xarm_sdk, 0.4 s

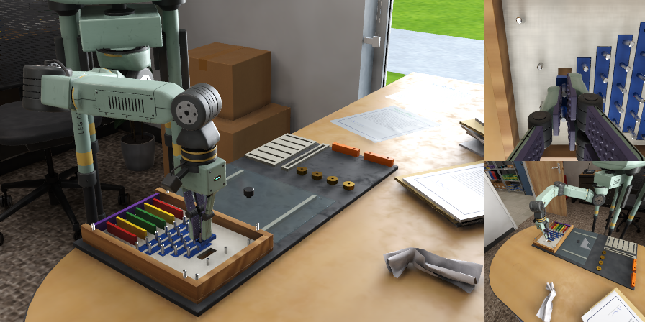R 776 114 87, 0 0 -100, -79 -62 -1, 4. Base. Camera 1732 -3 668, -89 18 -42, 21 98 -1
arm.set_servo_cartesian([775.9, 114.0, 87.0, -179.7, -0.1, -51.8])
arm.set_gripper_position(31)
base.move(0.0, 0.0, 0.0)

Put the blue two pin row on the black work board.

arm.set_servo_cartesian([775.2, 114.9, 104.1, -179.8, 0.0, -51.8])
arm.set_gripper_position(1)
base.move(0.1, 0.0, 0.0)
